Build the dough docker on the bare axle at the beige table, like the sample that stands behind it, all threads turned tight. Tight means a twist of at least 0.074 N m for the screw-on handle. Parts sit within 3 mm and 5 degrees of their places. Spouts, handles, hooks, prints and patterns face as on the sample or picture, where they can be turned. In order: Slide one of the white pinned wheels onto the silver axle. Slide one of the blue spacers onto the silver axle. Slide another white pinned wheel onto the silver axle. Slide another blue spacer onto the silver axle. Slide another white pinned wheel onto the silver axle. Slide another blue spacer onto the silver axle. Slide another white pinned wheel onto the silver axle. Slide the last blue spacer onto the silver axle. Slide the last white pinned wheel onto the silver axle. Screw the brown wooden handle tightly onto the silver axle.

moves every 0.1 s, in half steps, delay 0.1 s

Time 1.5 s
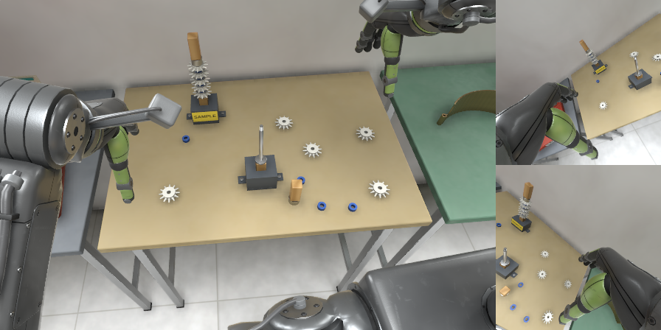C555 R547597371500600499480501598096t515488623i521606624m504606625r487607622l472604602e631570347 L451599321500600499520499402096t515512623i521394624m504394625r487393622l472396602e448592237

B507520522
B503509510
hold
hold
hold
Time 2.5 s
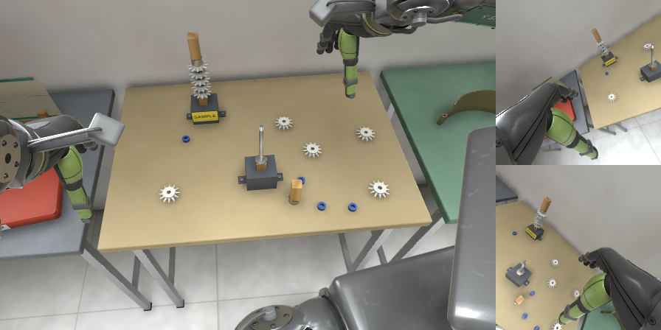C555 R534597370500600500475500597096t515488623i521606624m504606625r487607622l472604602e615570353 L441599315500600499525499403096t515512623i521394624m504394625r487393622l472396602e441593230

hold
Ri499500500m500490500r500497501
Ri497500500m500466493r500476499l501488505
Ri495500500m501445471r501442481l504457504 L500498500
Ri495500500m502452457r502441455l507438480
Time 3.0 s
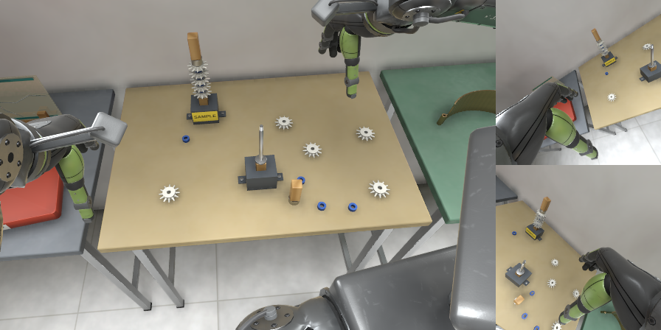C555 R535597370500600500475500597091t515488623i519606624m504581622r487590622l473596606e615570353 L441599315500600499525499403096t515512623i521394624m504394625r487393622l472396602e441593230

Rm502474462r503463450l506451456
Rm501493480r501490468l503479457
Rm500498493r501499489l500498479
Rm500500495l500500495
Rr500500498l501500498
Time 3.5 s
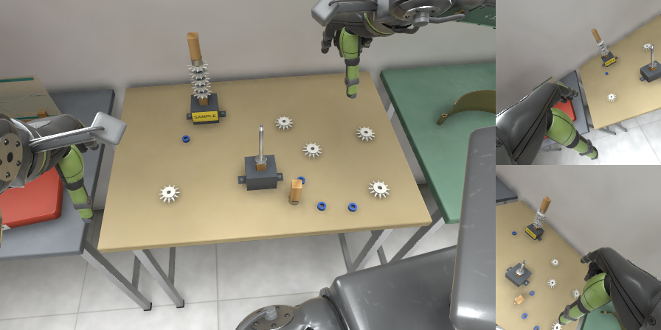C555 R535597370500600500475500597072t515488623i515605624m506544578r490539570l479538563e615570353 L441599315500600499525499403096t515512623i521394624m504394625r487393622l472396602e441593230

Rr500501496l500501497
R503502500t500507502i500488502l500501497
R502512503498496501500t500512502i500483502
R505528509498492504500t500511501i500485501
R510552515495486507500t500511500i500489500
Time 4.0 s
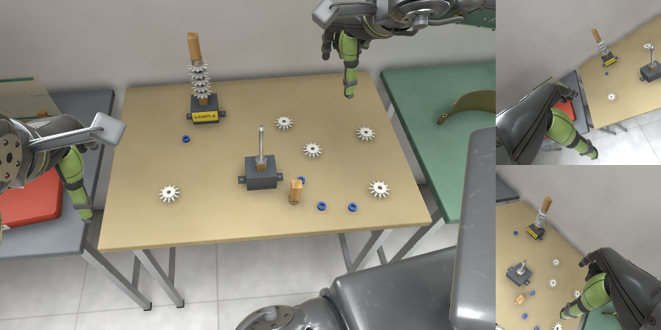C555 R535599371499600499473501596056t515497625i515591626m506544574r490540566l479539560e616571353 L441599315500600499525499403096t515512623i521394624m504394625r487393622l472396602e441593230

R512576521495482509500t500509500i500496500
R513592526493478511500t500510500i500496500
R513598526492476512500t500502500i500496500m500500499l500500499
R511600527492476512500t500502500i500498500m500499500l501500500
R511602527493476513500t500498500
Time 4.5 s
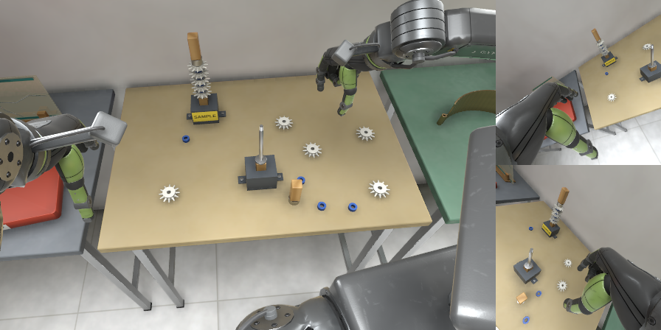C555 R537622377491599492455503589040t515508625i515582626m506544574r490540566l479539559e627587362 L441599315500600499525499403096t515512623i521394624m504394625r487393622l472396602e441593230

R511602527493476513500t500504500i500496500m500500499r500500499l500500499
R512600528492476512500t500502500i500501500m500501500r499500500l499500500e542576508
R512600528493478511500t500502500l500500501e535568503
R511602527494478512500m500500501r500500501l500500501
R510600528494478512500
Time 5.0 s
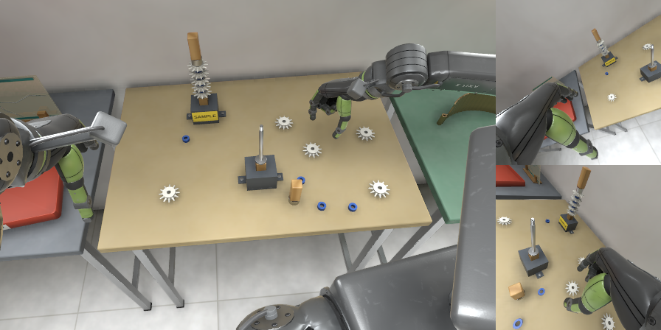C555 R539650385484597482436503577039t515510625i515583626m506544574r490540566l478539560e638608365 L441599315500600499525499403096t515512623i521394624m504394625r487393622l472396602e441593230

R512598528493480511500
R511592527493482511500
R509580521495484509500
R507556515498488507500
R505532509500494503500
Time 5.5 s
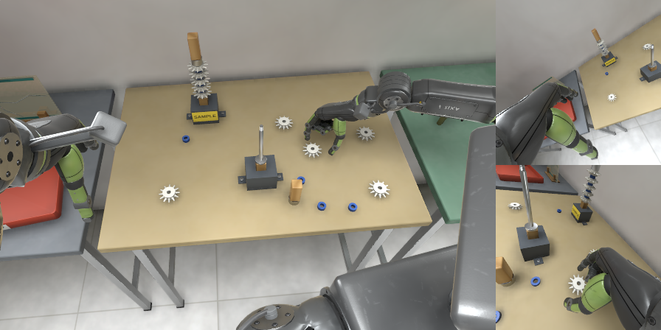C555 R541675392479594473424501564038t515510625i515583626m506544575r490540567l478539560e642626364 L441599315500600499525499403096t515512623i521394624m504394625r487393622l472396602e440593230

R502512503
R502500499500498500500
hold
hold
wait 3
R504496499
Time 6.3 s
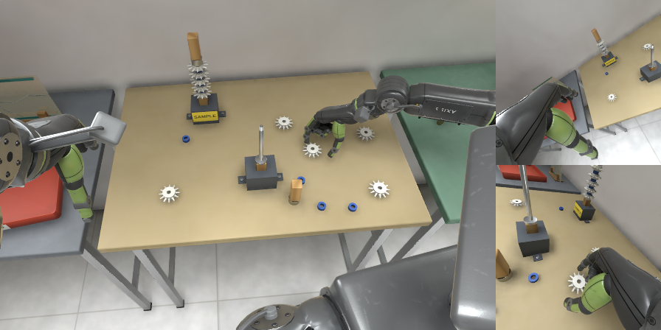C555 R541678392479594473422501563038t515510625i515583626m506544575r490540567l478539560e642629364 L441599315500600499525499403096t515512623i521394624m504394625r487393622l472396602e441593230

hold
hold
R503500500
R499506506
R496516514501502502500
R491528520
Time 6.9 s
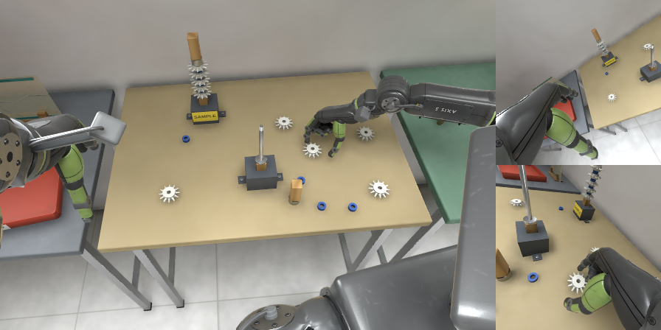C555 R541679393479594473422501563038t515510625i515583626m506544575r490540567l478539560e642629364 L441599315500600499525499403096t515512623i521394624m504394625r487393622l472396602e441593230

R490536523
R494532518
R498524507501500502500
R503512500
hold
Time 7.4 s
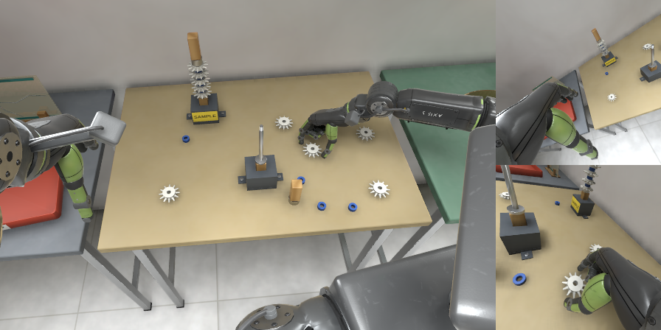C555 R539686398478594473422500563038t515510625i515583626m506544575r490540567l478539560e638634365 L441599315500600499525499403096t515512623i521394624m504394625r487393622l472396602e441593230

hold
Rt499500499
R502500499t499504500i500495500
Rt500511500i500488500
R502502499t500512500
Ri500494500
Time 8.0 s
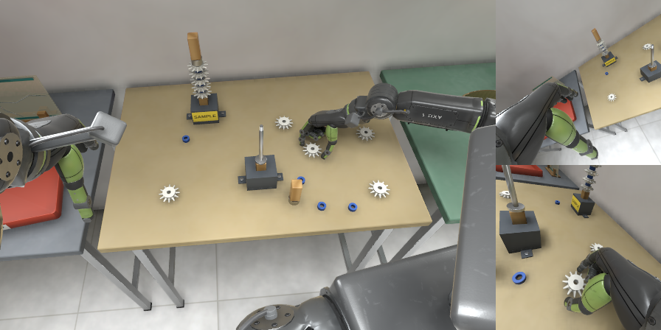C555 R539687397478594474422499563033t515513625i515578626m506544575r490540567l478539560e638634365 L441599315500600499525499403096t515512623i521394624m504394625r487393622l472396602e441593230

Rt499500499i500497499r500500499
Rt500504499i501493499m500500498r500500498l501501498
Ri501492499m500500497r500500497
Rt500507499i501491499m500500497r500500497l501500497
Rt500509499i501491498m500500497r500500497l500500498
Rt500511499i501490498m500500497r500500497l500500498
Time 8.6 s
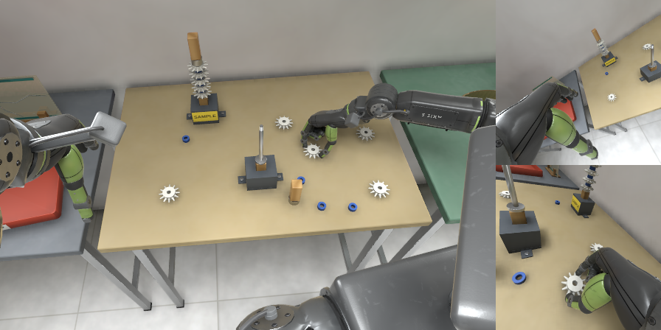C555 R539687397478594474422499563024t516518624i516570625m506544571r490540563l479539557e638634365 L441599315500600499525499403096t515512623i521394624m504394625r487393622l472396602e441593230

Rt500511499i501489498m500500497r500500497l500500498
Rt500512498m500500497r500500497l501501498
R502500499
R502490499t500512498m500500497r500501497l500501498
R502478499
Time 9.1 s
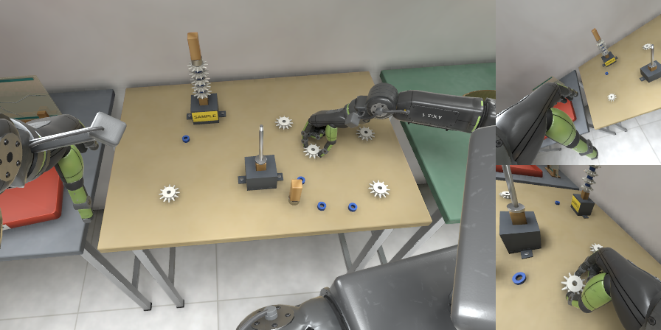C555 R539687397478594474422499563019t516521624i516567625m506544567r490540559l479540554e638634365 L441599315500600499525499403096t515512623i521394624m504394625r487393622l472396602e441593230

R495464497t499506500i500494499m500500497l500500498
R485450491t500502500i500497500m500501499r499502499l500500499
R472432484500502500500m500501501r499501501l500500501e483460511
R461416477m500500503r500500502
R456410474i500496499m500499503r500499503l501499502
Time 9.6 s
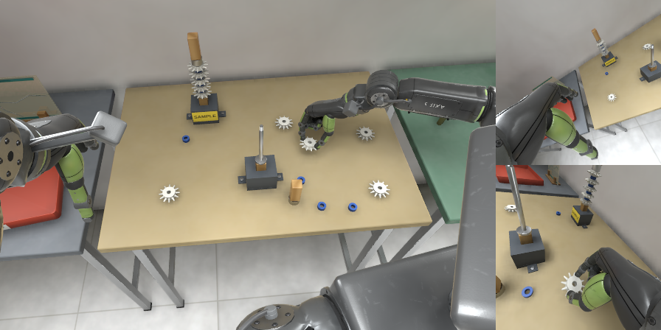C555 R535676396478594474423499564018t516523624i516566625m506544565r490542557l478541552e637628366 L441599315500600499525499403096t515512623i521394624m504394625r487393622l472396602e441593230

R454408475t500502500m500499503r500499503l501499502
R453408473i500497500m500500503l501499502
R453408473500502500500t500502500i500498500m500500503r500500502l500500502
R450408473m500500503r500500502l500500502
R449408474r500500502
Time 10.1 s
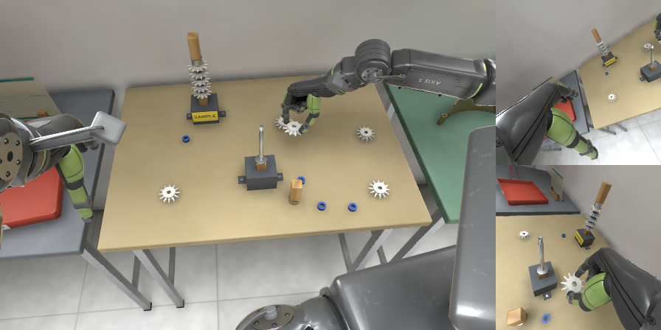C555 R521649388478594474423499564018t516522625i515566626m506543570r490541562l479540556e627615369 L441599315500600499525499403096t515512623i521394624m504394625r487393622l472396602e441593230

R453416476m500500502
R461426480t500501500r500500501l501500501
R473446486
R483466491r500500501e481474495
R495484497i500499499
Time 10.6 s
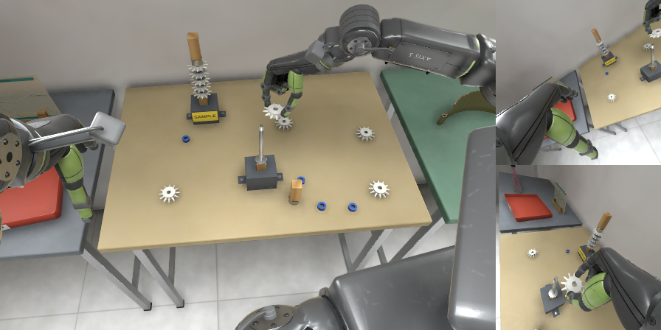C555 R510630382478594474423500564018t515522625i515566626m506543572r490541564l479540558e614604369 L441599315500600499525499403096t515512623i521394624m504394625r487393622l472396602e441593230

hold
Rm500500501
hold
R500498497
R494498489
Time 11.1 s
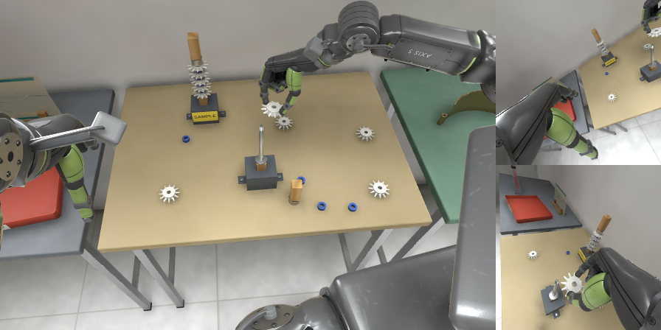C555 R509629382477594474423499564018t515522625i515566625m507543573r490541564l479540558e613602368 L441599315500600499525499403096t515512623i521394624m504394625r487393622l472396602e441593230

R485496481500498500500
R474498470500494500500
R470502465500494500500
R480512475501496502500
R494520489
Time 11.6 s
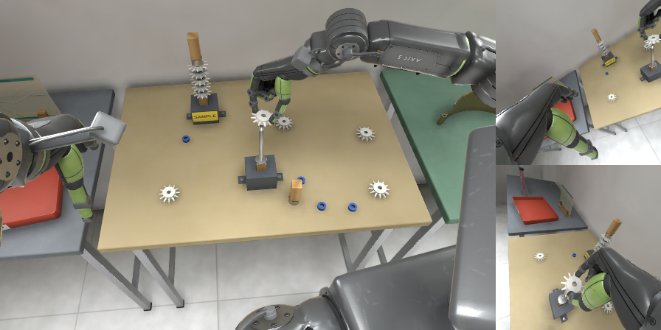C555 R503630376478594473421499562018t515522625i515566625m507543573r490541564l479540558e609601368 L441599315500600499525499403096t515512623i521394624m504394625r487393622l472396602e441593230

R503526498
R504530499
R502544499
R502560499
R502572499
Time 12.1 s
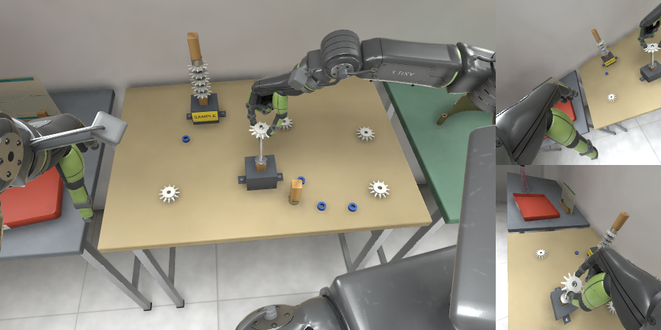C555 R502640375478594473421499561018t515522625i515566625m507543573r490541564l479540558e609606369 L441599315500600499525499403096t515512623i521394624m504394625r487393622l472396602e441592230

R503576500
R503574500
R503568500
R503550498
R503530498
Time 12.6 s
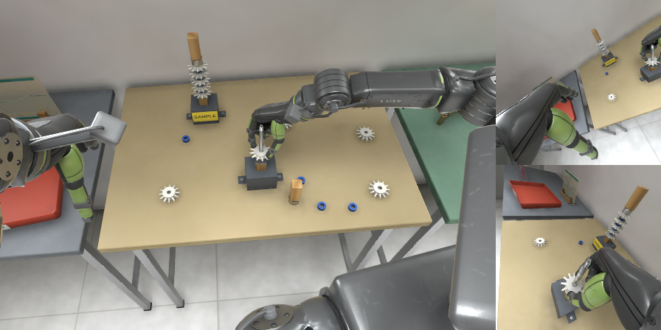C555 R502660376478594473421499562018t515522625i515566625m507543573r490541564l479540558e610616370 L441599315500600499525499403096t515512623i521394624m504394625r487393622l472396602e441593230

R502512499
R502502499
hold
hold
L502498499
L498502501502500499500
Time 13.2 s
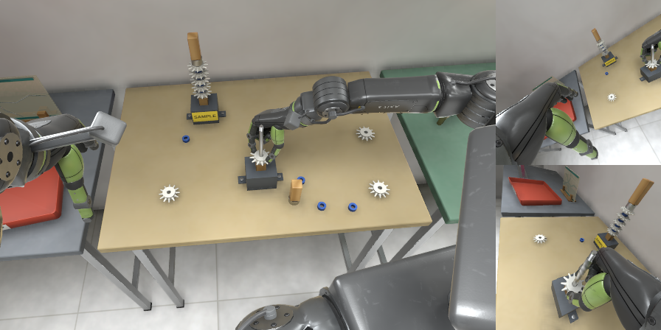C555 R502663376478594474421499562018t515522625i515566625m507543573r490541564l479540558e610618370 L441599315500600499525499403096t515512623i521394624m504394625r487393622l472396602e441593230

L493506508503498495500
R502498499 L486514514504498489500
L479522519507498487500e488526507
L474528526508496484500
L472534532508496481500
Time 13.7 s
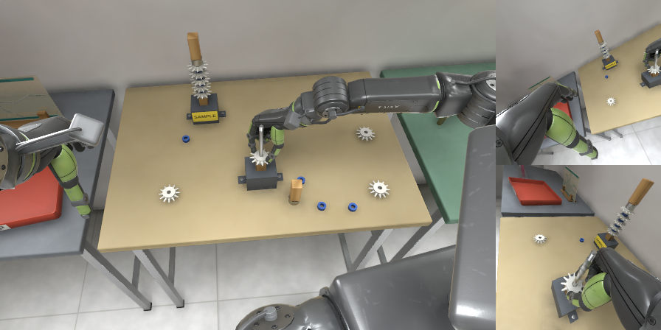C555 R502663376478594474421499562018t515522625i515566625m507543573r490541564l479540558e610618370 L437603319508600504527501404096t515512623i521394624m504394625r487393622l472396602e438597231

L472544542509496480500
L473554552510496477500e477552529
L476560560510496477500e477554536
L484566569508498478500e478552543
L493570577504498479500e480548552
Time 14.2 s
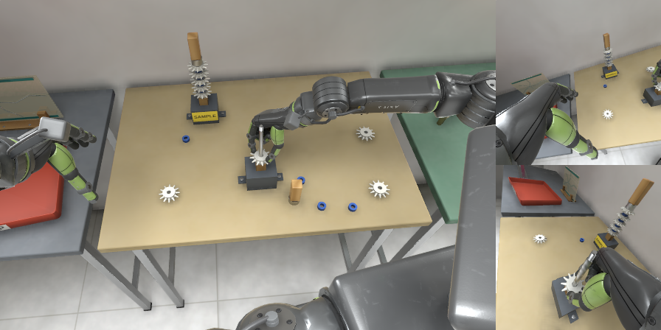C555 R502663376478594474421499562018t515522625i515566625m507543573r490541564l479540558e610618370 L430618333529595512530503405096t515512623i521394624m504394625r487393622l472396602e432610238

L502574586505500481500e483544559
Ri500501500 L511578588503502485500e487542561
Ri500499500 L524576591500502487500
Ri500504500 L532574592500504490500e493538575
Rm500500501r500500502l500500502 L539572591499504496500e497510567
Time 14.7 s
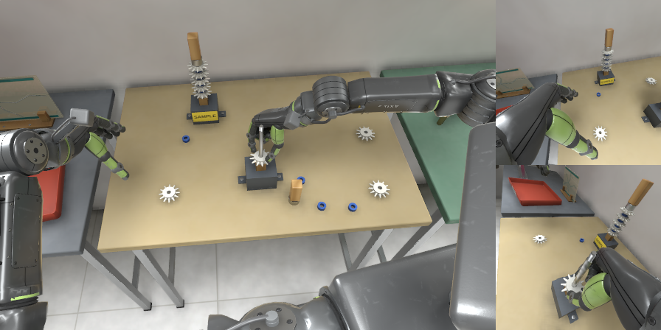C555 R502663376478594474421499562017t515523625i515566625m507543573r490541564l479540558e610618370 L432637355543589514530500404096t515512623i521394624m504394625r487393622l472396602e428623256

L543560586500504500500e500496564
Rt499501500r500499501 L547556578500506503500e504498566
L546552571499508506500e508504568
L543544563499506508500e510496567
L539538556499506511500e511490555
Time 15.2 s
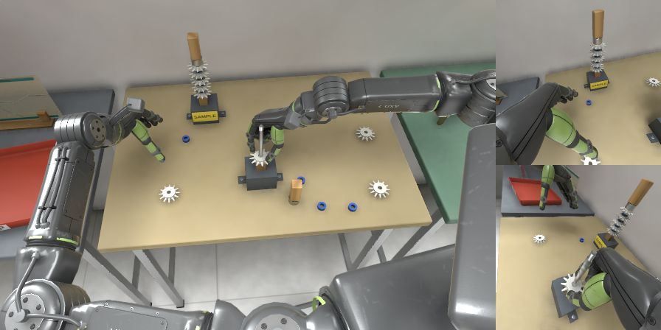C555 R502663376478594474421499562018t515523625i515570625m507543574r490540566l479539560e610618370 L444656380544589509522498403096t515512623i521394624m504394625r487393622l472396602e428625275

L535530547500506513500e511490550
L530522538500504510500e511488542
L524516530500504510500e510490535
L517512522502504509500e508494527
L513508513501502504500e505496516
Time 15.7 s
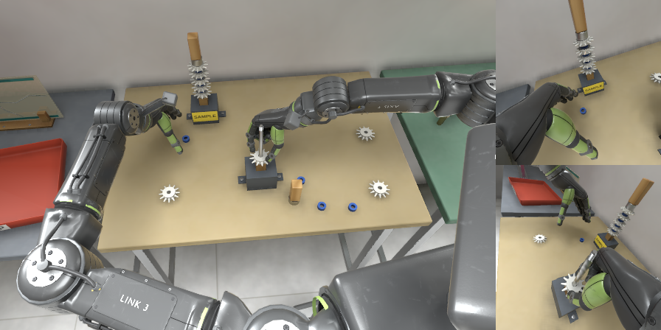C555 R502663376478594474421499562018t515523625i515570625m507543574r490540566l479539560e610618370 L451664392535593506518500402096t515512623i521394624m504394625r487393622l472396602e431622288

L508500507500500503500
hold
hold
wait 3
L505496496
hold
